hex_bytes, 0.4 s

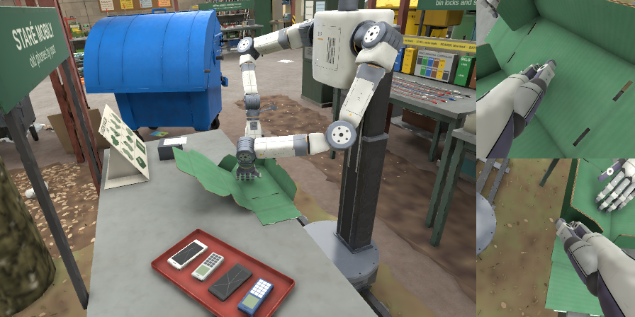R 55 649 1412, 0 96 27, -1 27 -96, 28, tips 55 104 74, 27 143 96, 6 151 104, -18 145 97, -40 121 88. L 9 686 1071, -2 97 -22, 0 -22 -98, 29, tips 55 -104 74, 26 -143 97, 5 -154 102, -18 -144 97, -39 -120 89. Base. Camera 1499, -3 45 89, 100 6 0

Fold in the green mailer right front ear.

6C0A9C7DD80870C49EB0A8008008007EF7EC81C7F180F7F480D7F9806800800800800800800800800800DAB800800800800800800800800800800800800800800800800800800
